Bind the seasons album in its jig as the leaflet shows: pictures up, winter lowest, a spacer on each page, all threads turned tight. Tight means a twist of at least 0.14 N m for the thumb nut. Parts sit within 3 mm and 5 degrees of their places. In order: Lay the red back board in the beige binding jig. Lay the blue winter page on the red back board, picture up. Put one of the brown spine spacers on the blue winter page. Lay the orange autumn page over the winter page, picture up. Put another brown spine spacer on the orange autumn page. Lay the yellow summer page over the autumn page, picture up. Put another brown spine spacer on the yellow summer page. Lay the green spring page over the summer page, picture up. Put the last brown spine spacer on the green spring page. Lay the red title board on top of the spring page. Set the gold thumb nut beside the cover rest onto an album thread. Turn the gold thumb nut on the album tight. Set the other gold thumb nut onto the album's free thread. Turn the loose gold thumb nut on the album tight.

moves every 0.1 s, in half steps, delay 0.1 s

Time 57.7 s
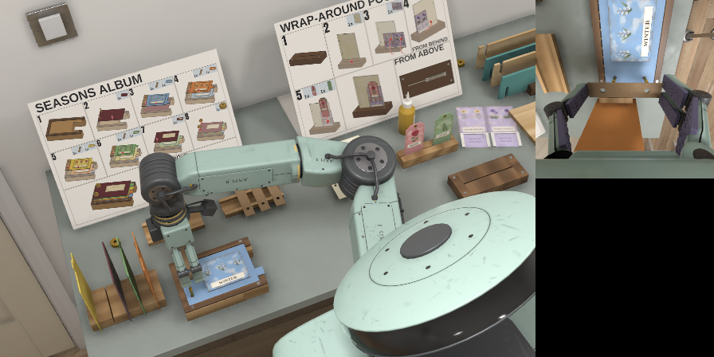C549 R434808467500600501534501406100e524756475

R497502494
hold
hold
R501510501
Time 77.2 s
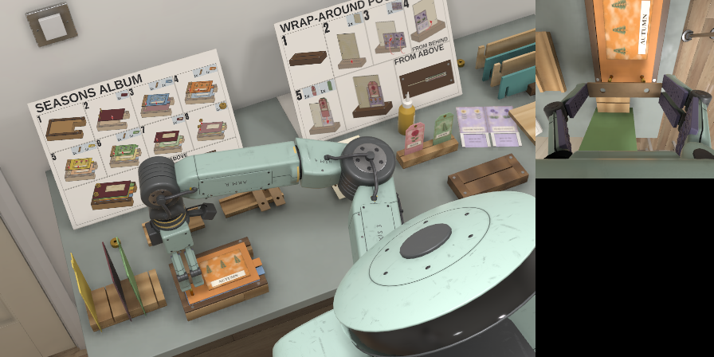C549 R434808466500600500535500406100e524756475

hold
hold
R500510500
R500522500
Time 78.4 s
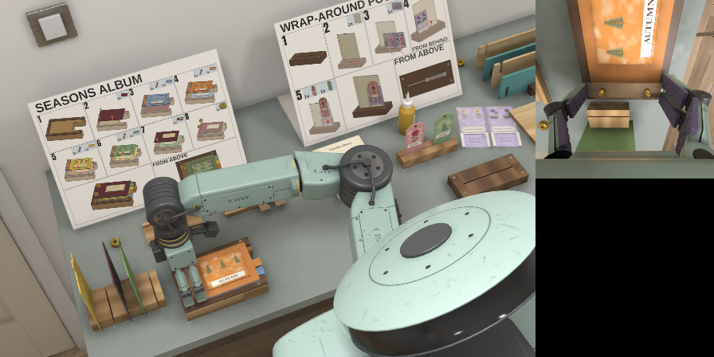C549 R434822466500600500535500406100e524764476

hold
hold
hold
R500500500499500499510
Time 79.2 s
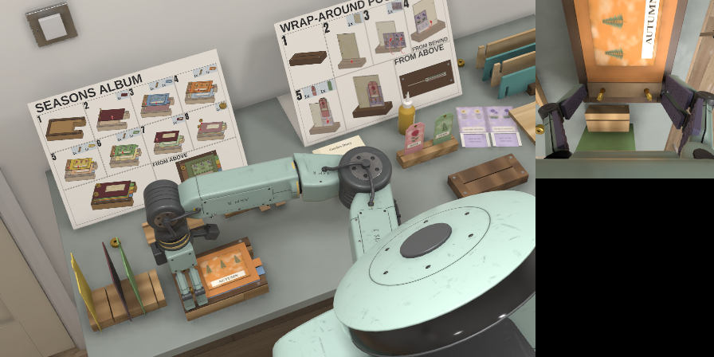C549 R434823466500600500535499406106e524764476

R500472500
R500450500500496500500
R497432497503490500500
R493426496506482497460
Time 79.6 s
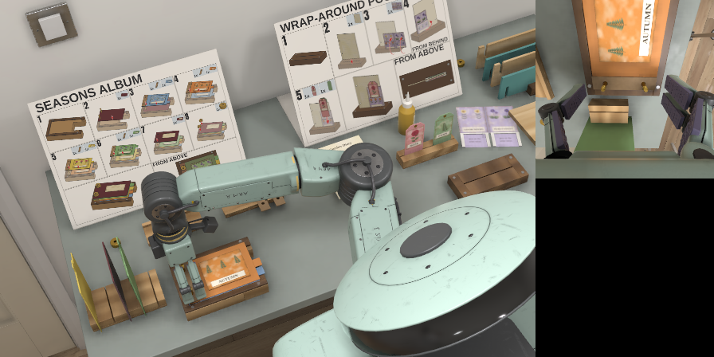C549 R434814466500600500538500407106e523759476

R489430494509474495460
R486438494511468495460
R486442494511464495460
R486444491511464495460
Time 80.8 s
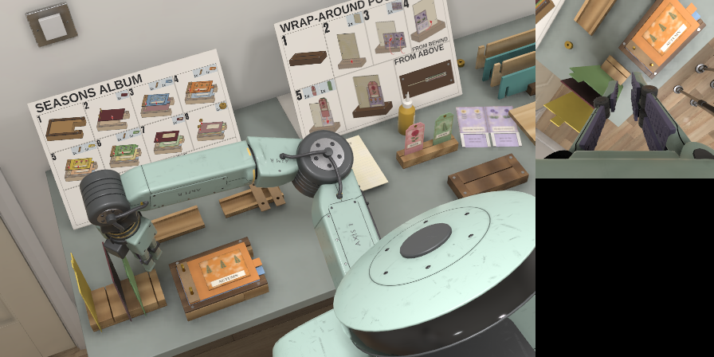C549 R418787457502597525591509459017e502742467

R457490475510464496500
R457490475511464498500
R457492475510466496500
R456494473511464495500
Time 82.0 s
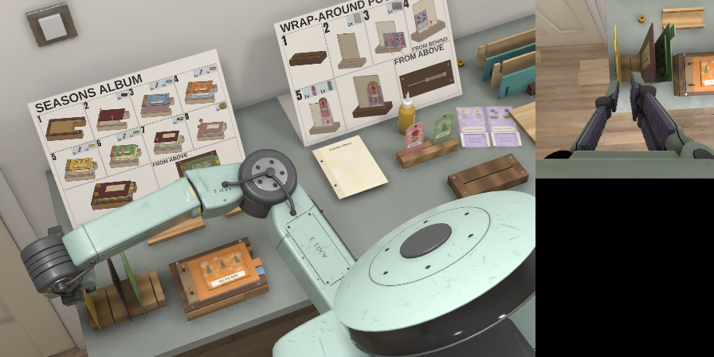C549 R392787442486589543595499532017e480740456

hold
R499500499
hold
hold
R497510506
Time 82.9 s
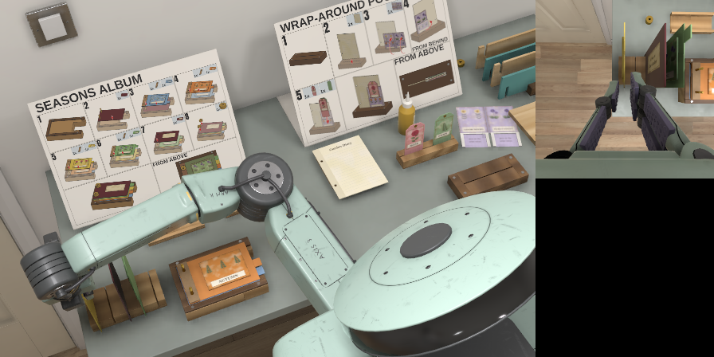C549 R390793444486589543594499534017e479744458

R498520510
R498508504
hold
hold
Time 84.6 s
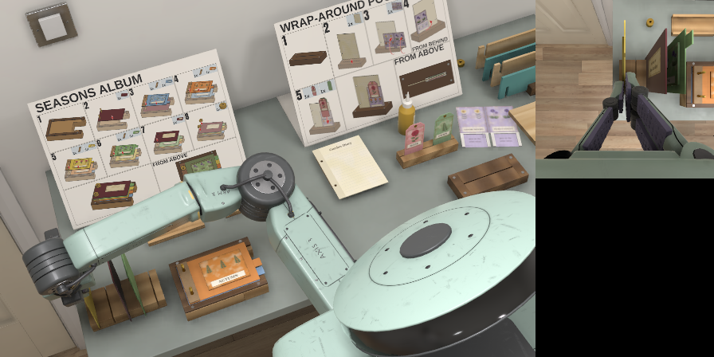C549 R390787446483589542594502534001e483741459

R523400522491500522500
R529406522491498525500
R535420522491498528500e567510533
R543442523488500531500e571544546
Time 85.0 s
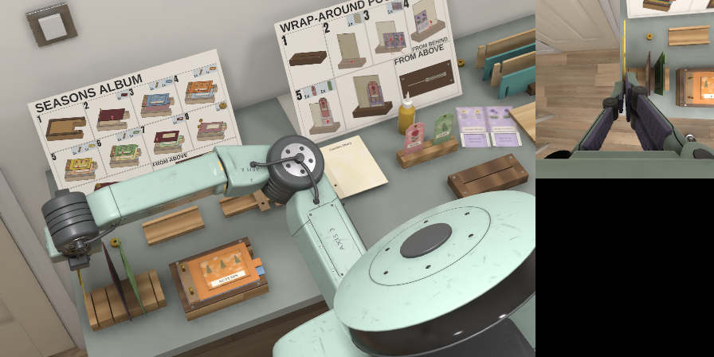C549 R395768450468587537592520534001e497738464

R549464523488502534500e581556548
R554476523486500535500
R557480523486500535500
R567488525486500532500e615552526
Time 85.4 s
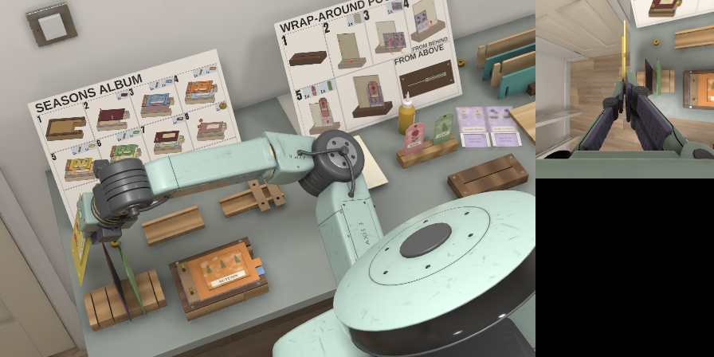C549 R406759455446579529584545531001e517750473

R576502525488500531500
R590514525489500529500
R597522524489500524500
R600528527489500524500
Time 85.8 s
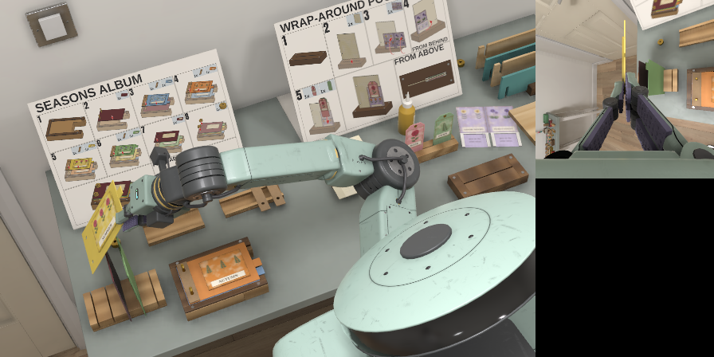C549 R423760460430567523571565526001e543766475

R600532527489500524500
R593546523489500524500
R583562518488498525500
R575576515489498527500
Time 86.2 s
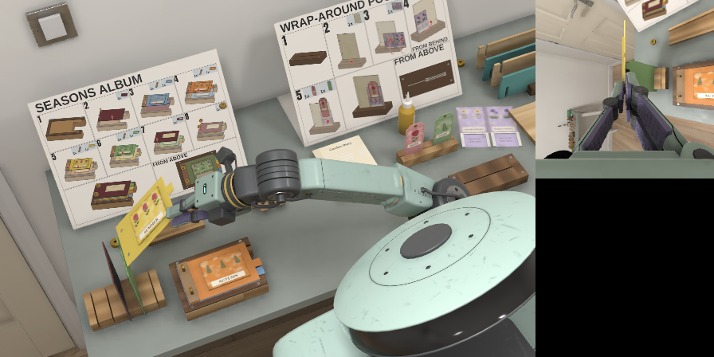C549 R443768465419555519558579521001e566794466

R572582512489500527500
R569584509489500527500
R563584506489500527500
R556590505489500527500
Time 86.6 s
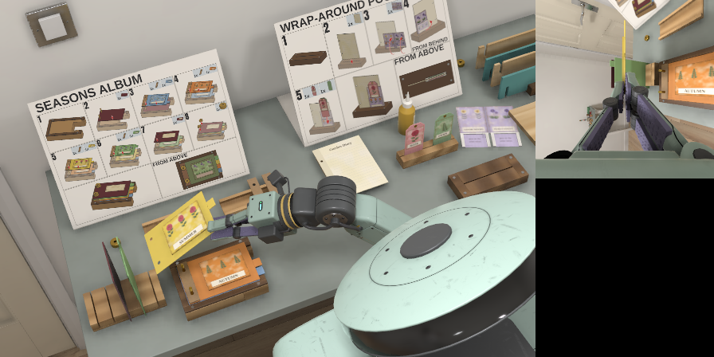C549 R459785467409538515540590515001e575832438

R548594501488500525500
R534582498489498521500e417612353
R528576498491500517500
R520562498494500511500
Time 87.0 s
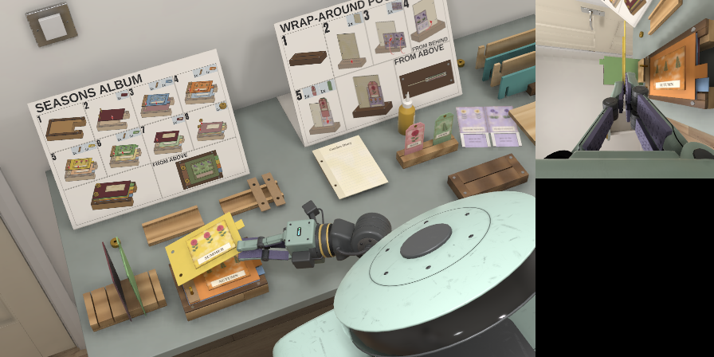C549 R468803467403520513521597509001e557859404

R511544498496498507500
R504526499
hold
hold
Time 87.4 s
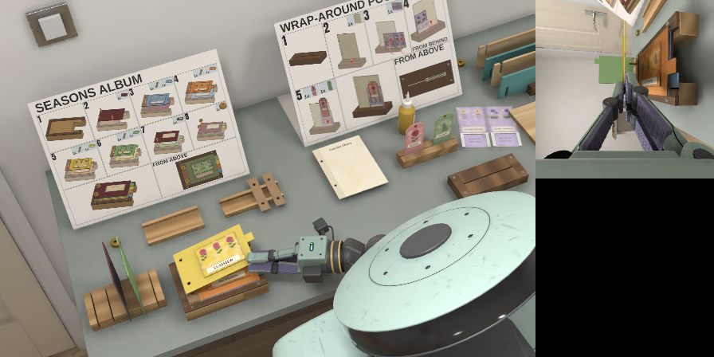C549 R470810467402515512516598506001e547863396

hold
R500504500499500501500
R501506499
R501508499
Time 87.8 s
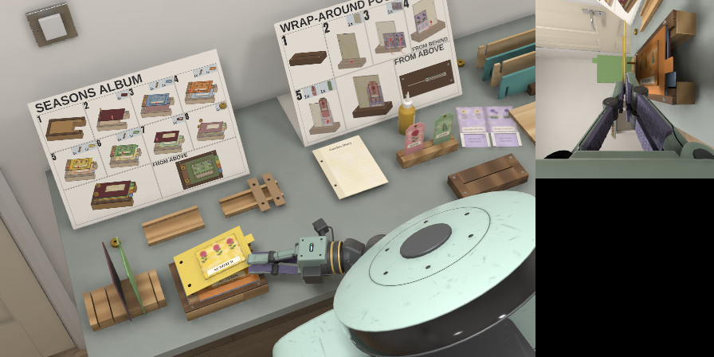C549 R470811467402515512516599506001e547863396

R500512500e489504488
R500516500499500501500
R500520500498500504500
R503526500498500507500e525496471
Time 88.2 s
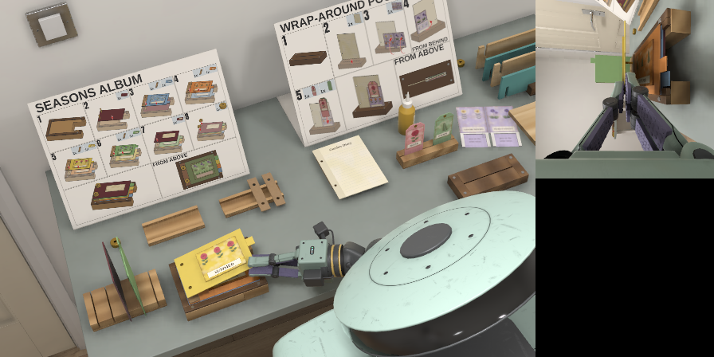C549 R470814467402514512515599505001e547864392

R503530500497500508500e532494467
R501528499497500508500
R500520500497500506500
R501510501
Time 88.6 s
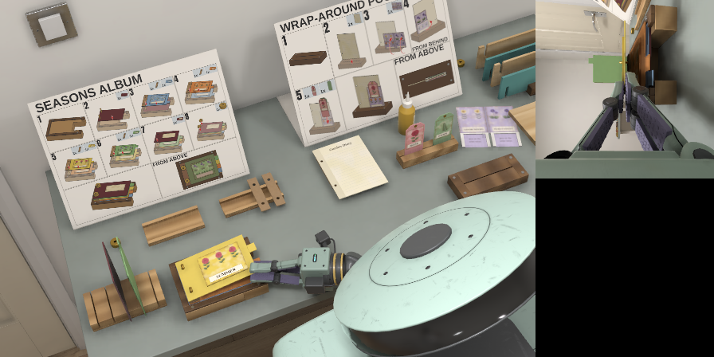C549 R471819467401509512510599503001e553862386

hold
hold
R500500500
R500500500500500500510
hold
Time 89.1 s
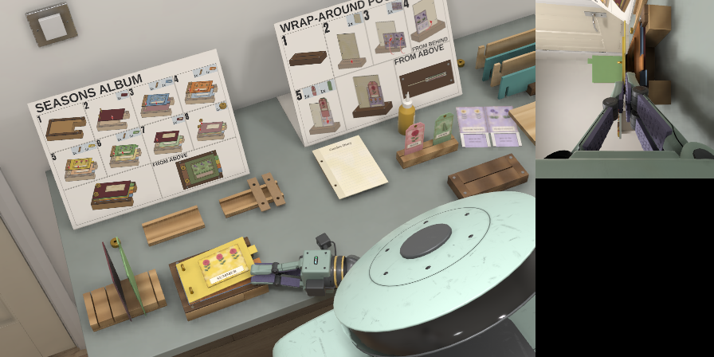C549 R471820467401509512509600503001e553862386

R500500500500500500505
R508498503
R518500508
R531498509e491502505
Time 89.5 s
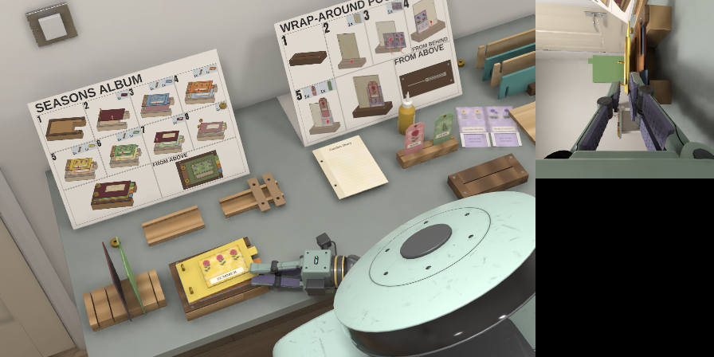C549 R472820468401509512509600503007e553862386

R541496514e487504507
R535496514e488502508
R524496511
R511490509496502496500
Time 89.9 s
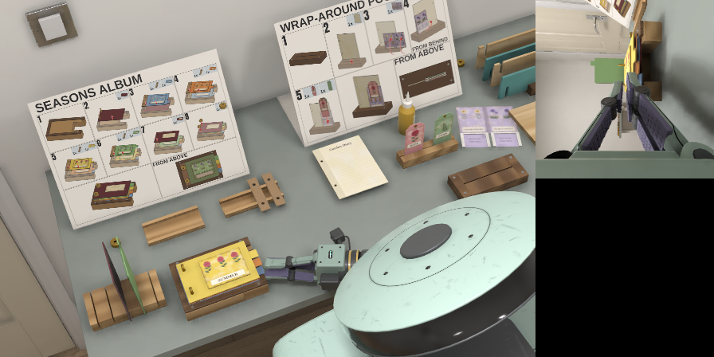C549 R479819470401509512509600503005e551863388

R503482509493506490500
R497472511488512484500e510494540
R497464517484516480500e546482555
R497458520482518478500
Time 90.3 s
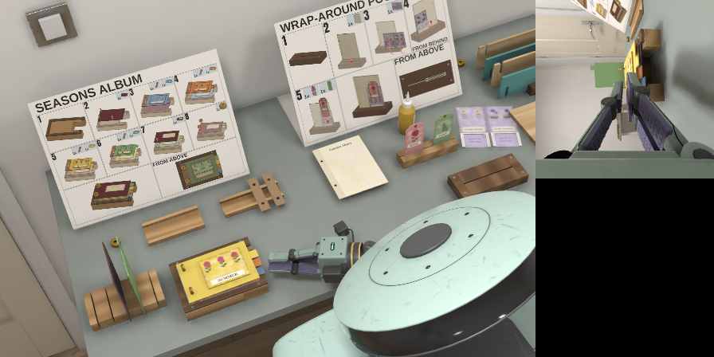C549 R480815473403519517518598495005e555861396

R496454523481520477500
R495454524480520475500
R495460527481520477540
R493474534481520477540
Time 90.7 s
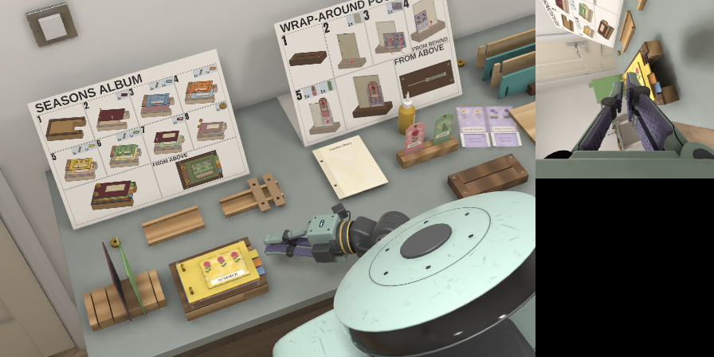C549 R479805477411539525534592478005e575845417

R492488541478522477540
R490498548480522475540
R491502549480520475540
R491502549480520475540
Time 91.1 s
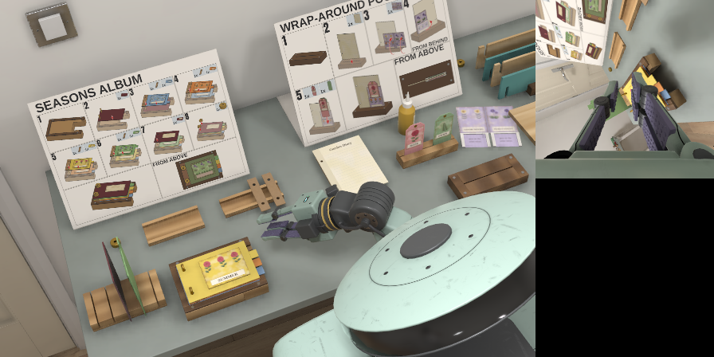C549 R477803486424558530545580459028e581827437

R491502549480520475540
R490502548480520475540
R490502551481520474540
R490500548481520474540
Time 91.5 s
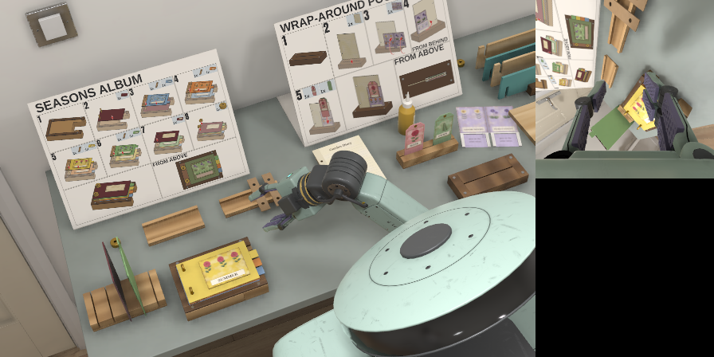C549 R475804497441575529551563441064e577810453

R492500546480520475540
R492500546480520475533
R491502549481520474500
R490508548481520474500
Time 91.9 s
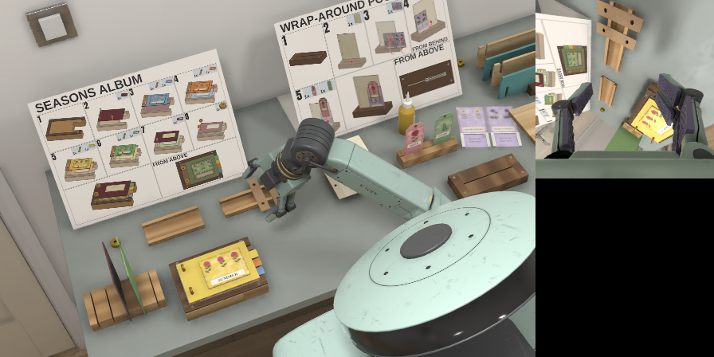C549 R473804507460588524551543425099e568795464

R490518548480520473500
R490534548481520474500e450438531
R490550548481520474500e450448525
R492560546481520474500e443450524
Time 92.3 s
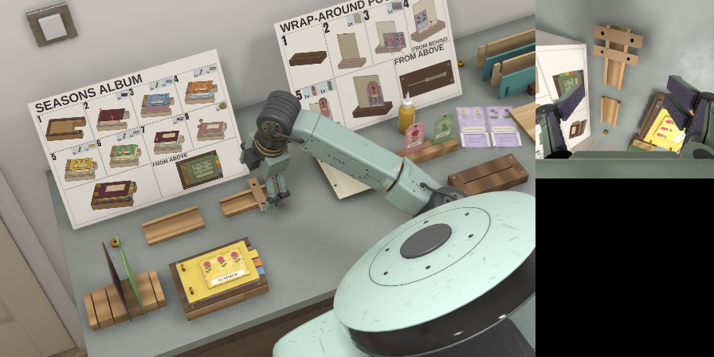C549 R471809517480597514545521414110e556782472

R490562545481518477500e437462521
R493552539484516480500
R495540530489512486500
R498522516495506491500
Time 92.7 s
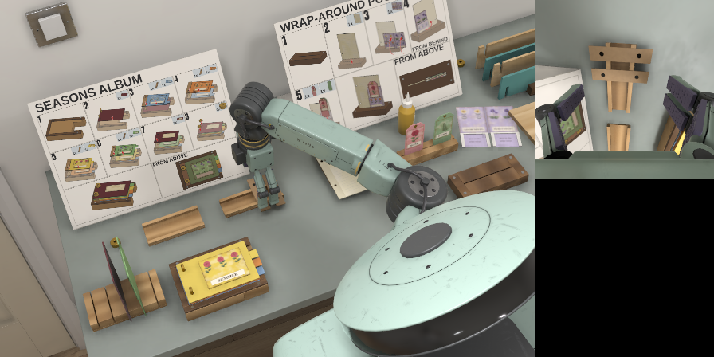C549 R469821526497600501536502407110e543777475

hold
hold
R500510500
R499522501
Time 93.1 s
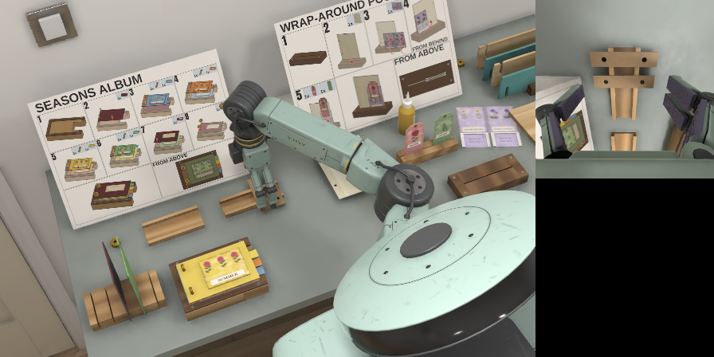C549 R469822527500600500535500406110e542778476

R499532501
R500534500
R499528499
R500518500
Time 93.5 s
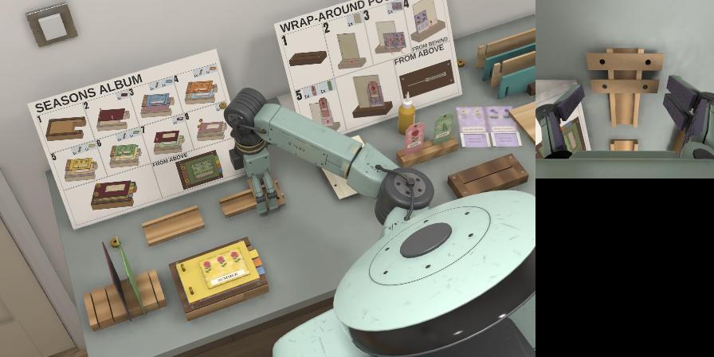C549 R469829527500600500535500406110e542781475

hold
hold
R500498500500500500480
hold
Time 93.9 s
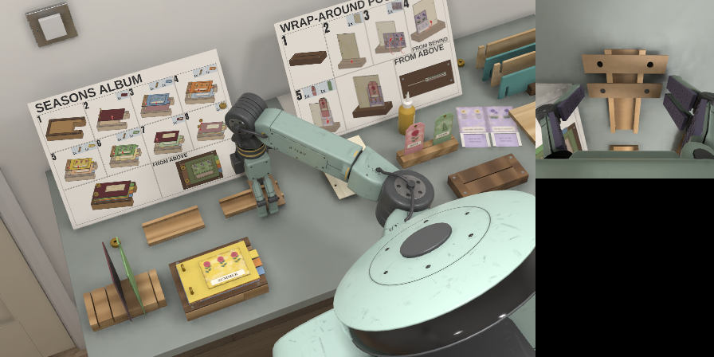C549 R469830527500600500535500406110e542781475

hold
hold
hold
hold
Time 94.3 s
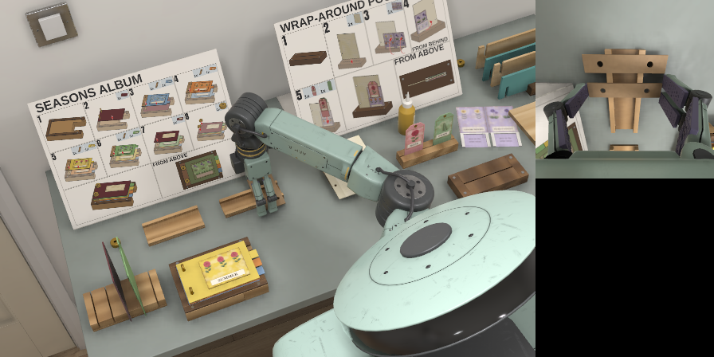C549 R469830527500600500535500406100e542781475

hold
hold
R497486497
R495468491
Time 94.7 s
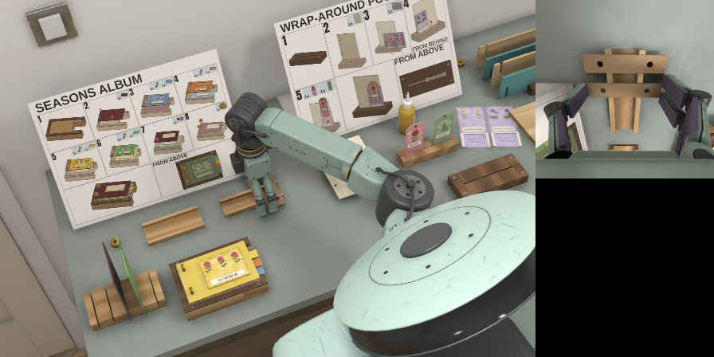C549 R469829527500600500535500406100e542781475

R485448476
R476434457e499448501
R466428441e497438500
R462430434e496426496
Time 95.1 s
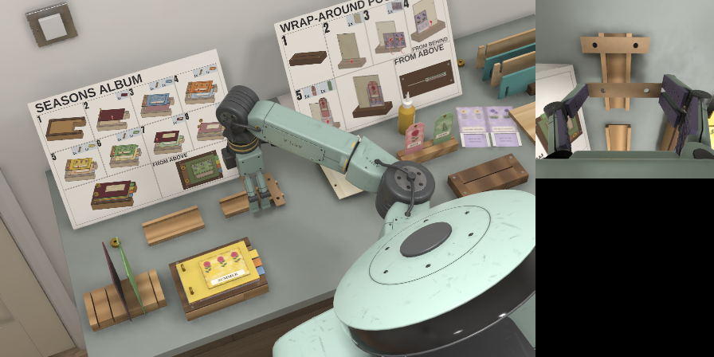C549 R464816519500600500535500406100e542771476

R458442427e490434495
R456452421e486436494
R452472416e485454495
R449490411e479472498
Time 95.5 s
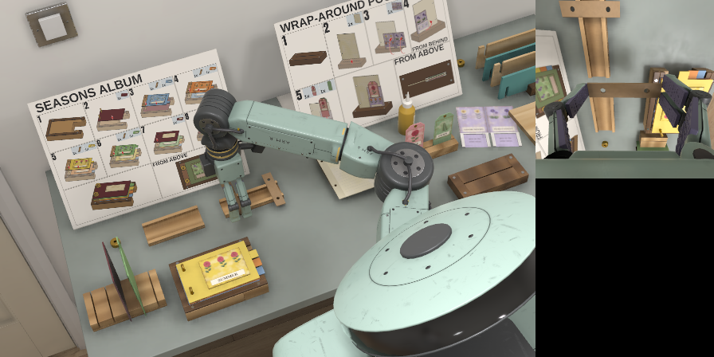C549 R455806503500600500534500406100e540759474

R446498405e472490502
R448500406
R445500406
R448502409
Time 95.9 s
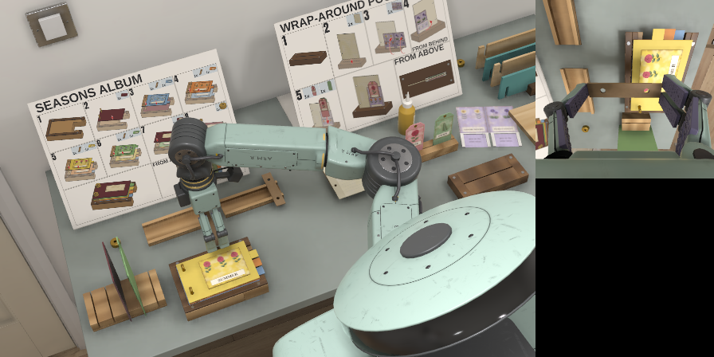C549 R444806483500600500535500406100e533756475

R452504416
R461508430
R470510448
R481508468
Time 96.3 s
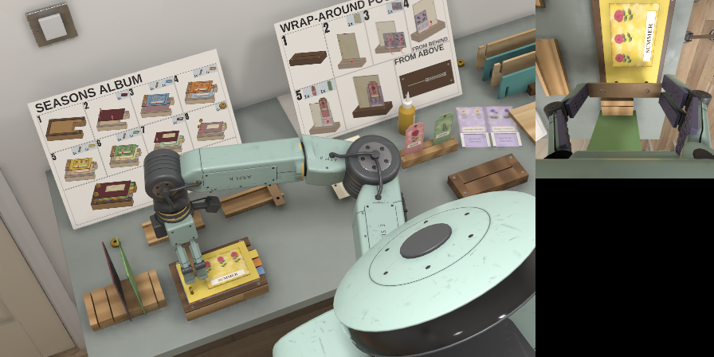C549 R435808468500600500535500406100e525755475

R492504486
hold
hold
hold
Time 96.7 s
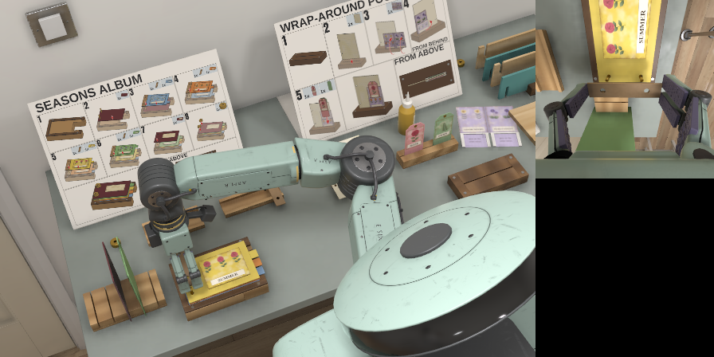C549 R434808466500600500535500406100e524755475

R500510500
R499522499
R499532501e503526506
R499538501e503526506
R500534500499500501500
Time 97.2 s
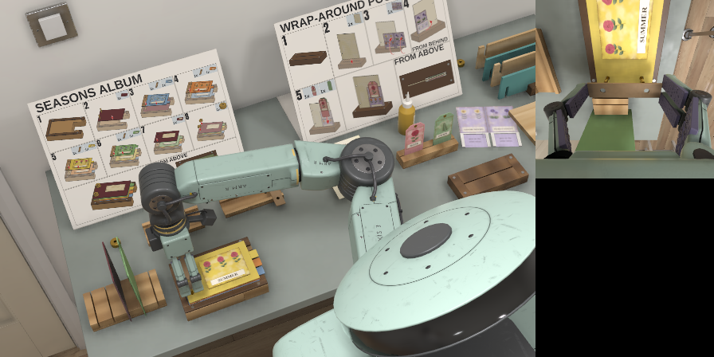C549 R434813466500600499535500406100e524759476

R500524500
R500524500
R500526500
R500522500
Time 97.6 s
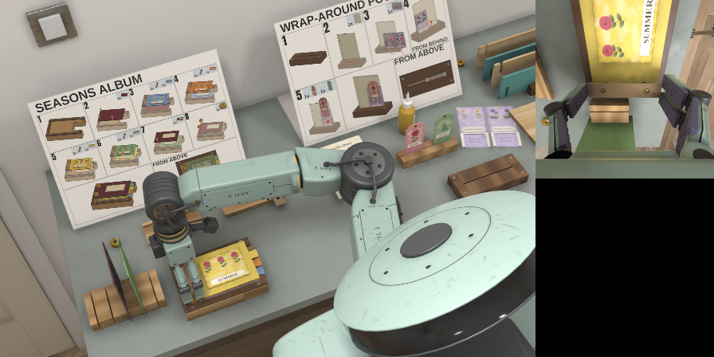C549 R434819466499600499535499406100e524762476

R500514500
hold
hold
hold
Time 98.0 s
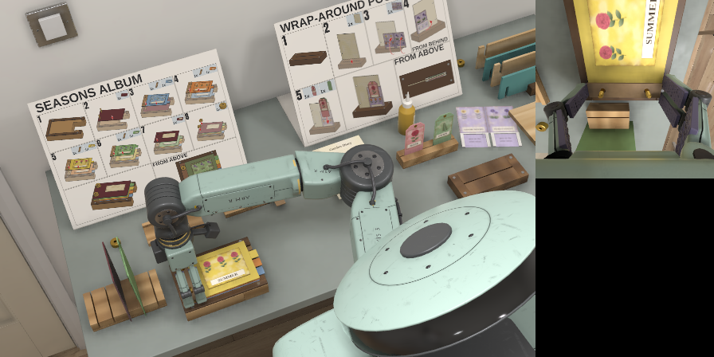C549 R434822466499600499535499406100e524763476

R500500500500500500510
R500500500500500500506
hold
hold
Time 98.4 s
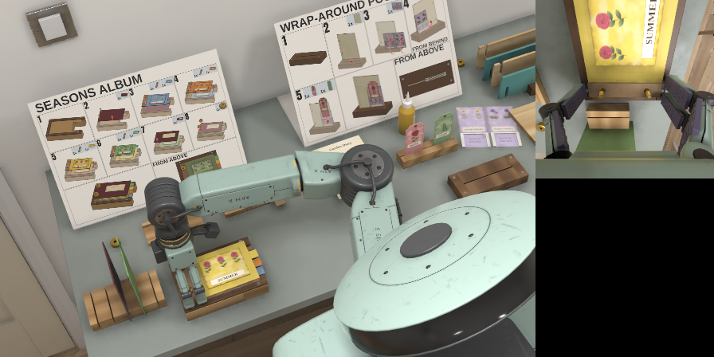C549 R434822466499600499535499406106e524763476

R500490500
R500472500
R500450500503496500500
R499432499504490499500
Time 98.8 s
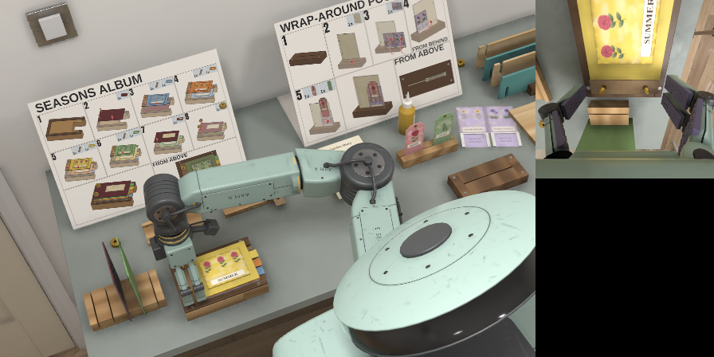C549 R434816466499600500536500407106e524760476

R497428497506482497460
R494436497507474496460
R493442496510468493460
R493444496511464495460
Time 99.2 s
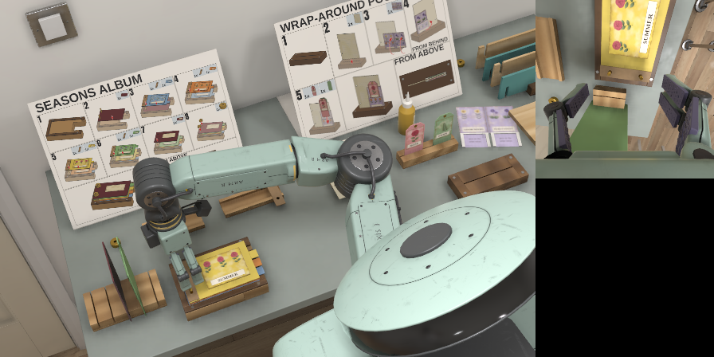C549 R433802465502600505551504414092e521751474

R493446496511464495460e480474491
R492450494511466495460
R489458491511466495460
R486468488511464495460
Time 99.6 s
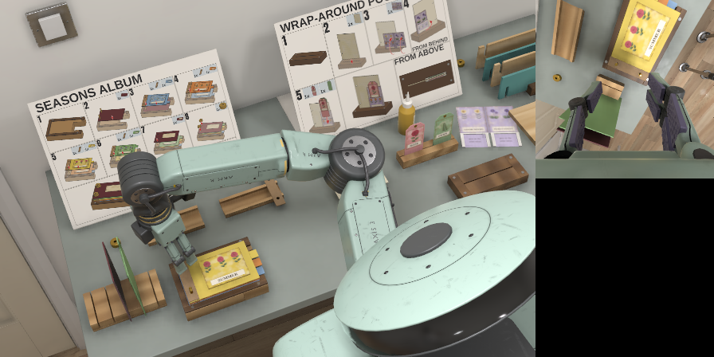C549 R431792464503599514572508431056e517746472

R483478485511464495460
R481486485511464495500
R478488482511464495500
R478490482511466495500
